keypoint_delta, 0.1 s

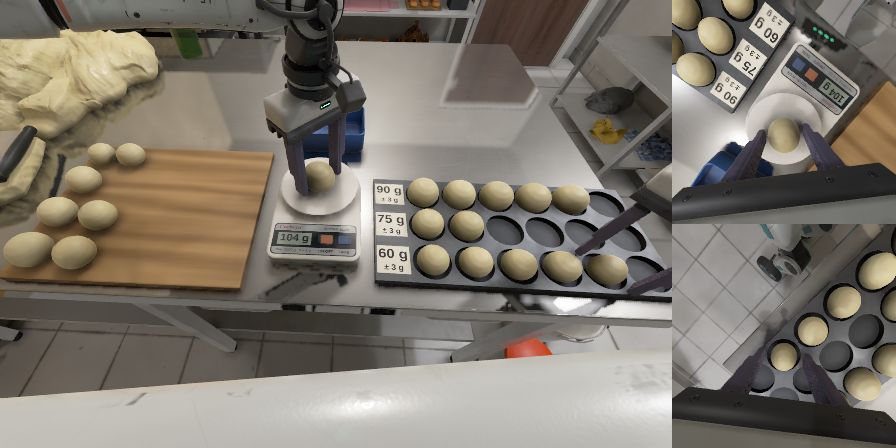R 429 389 183, 0 100 0, -56 0 83, 70. L -31 360 346, 0 100 0, -75 0 -67, 67. Base. Head -4 56. Camera 419, 0 83 56, 100 0 0

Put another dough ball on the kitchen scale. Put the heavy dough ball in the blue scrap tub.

R500496500 L500496500 E500500
